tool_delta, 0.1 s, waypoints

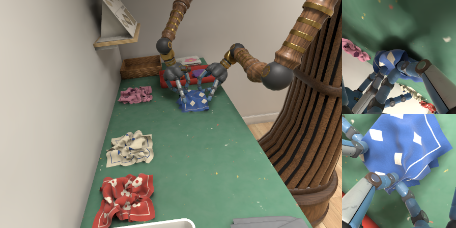R 6 585 1177, 26 97 2, -96 26 -8, 0, tips 0 -14 181, 146 0 157, 0 3 171, -146 0 157. L 115 588 1185, -70 71 -6, 70 71 6, 0, tips 0 8 177, 146 0 157, 0 -9 172, -146 0 157. Base. Camera 644, -5 52 85, 99 10 0

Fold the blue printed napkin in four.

R482505517500499500500t500511494i501500499m500491493r500500501 L518512513501501500501t500493496i500500500m500508495r500500500 B500500501
